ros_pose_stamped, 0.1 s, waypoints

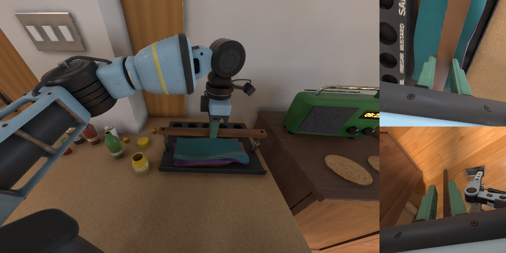R 268 -429 62, 1 0 -100, -100 -1 -1, 20. L 567 80 112, 0 1 -100, -94 -33 0, 23. Base. Head 22 38. Camera 250 32 372, 73 29 -62, 37 -93 0
right_pose: {position: {x: 0.2683, y: -0.4291, z: 0.0619}, orientation: {x: -0.710, y: 0.705, z: -0.002, w: 0.004}}
right_gripper: {position: 0.0198}
left_pose: {position: {x: 0.5670, y: 0.0802, z: 0.1123}, orientation: {x: -0.817, y: 0.577, z: 0.003, w: 0.005}}
left_gripper: {position: 0.0230}
base: {forward: 0.0000, left: 0.0000, turn_left: 0.000}
head: {pan: 0.382, tilt: 0.663}

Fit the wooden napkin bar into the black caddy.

right_pose: {position: {x: 0.2684, y: -0.4300, z: 0.0627}, orientation: {x: -0.710, y: 0.704, z: -0.003, w: 0.004}}
left_pose: {position: {x: 0.5673, y: 0.0792, z: 0.1087}, orientation: {x: -0.817, y: 0.577, z: 0.003, w: 0.005}}
left_gripper: {position: 0.0003}
head: {pan: 0.379, tilt: 0.664}
